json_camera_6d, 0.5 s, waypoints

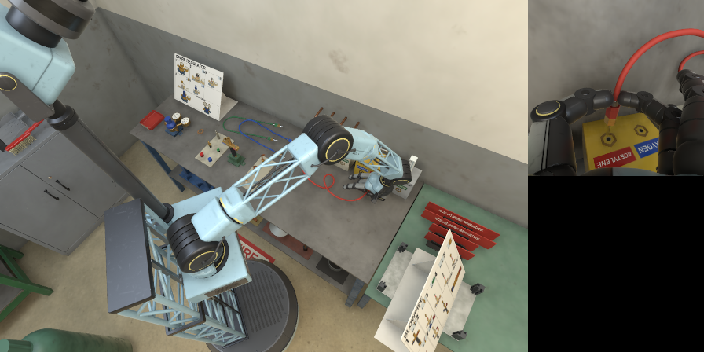R 485 79 1419, -16 34 93, -84 -54 5, 3, tips 0 -15 158, 30 95 177, 0 11 160, -30 93 177. Base. Camera 1344, -15 -53 -84
{"arm": {"position": [0.485, 0.079, 1.419], "rotation": [-0.517, 0.772, -0.369, -0.841, -0.539, 0.051], "gripper": 0.003, "thumb": [0.000, -0.015, 0.158], "index": [0.030, 0.095, 0.177], "middle": [0.000, 0.011, 0.160], "ring": [-0.030, 0.093, 0.177]}, "base": [0.000, 0.000, 0.000]}

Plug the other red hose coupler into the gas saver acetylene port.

{"arm": {"position": [0.493, 0.072, 1.423], "rotation": [-0.472, 0.801, -0.368, -0.868, -0.494, 0.038], "gripper": 0.000, "thumb": [0.000, 0.005, 0.144], "index": [0.030, 0.095, 0.177], "middle": [0.000, -0.022, 0.135], "ring": [-0.030, 0.093, 0.177]}, "base": [0.000, 0.000, 0.000]}
